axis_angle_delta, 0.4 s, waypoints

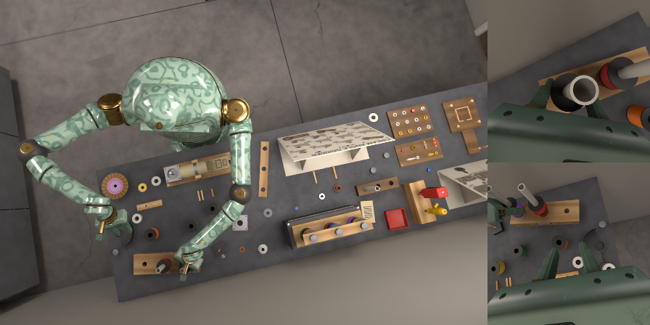R 568 -201 202, 52 14 -84, 26 -96 0, 40. L 725 37 78, 47 -25 -85, -45 -89 1, 57. Base. Camera 420 274 1405, -12 0 -99, -3 100 1

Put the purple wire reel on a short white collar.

right position: 0.0 0.0 0.0
left position: 0.1 0.0 -0.2; rotation: -0.41 -0.89 0.19 0.1; gripper: 4.7
base: 0.0 0.0 0.0
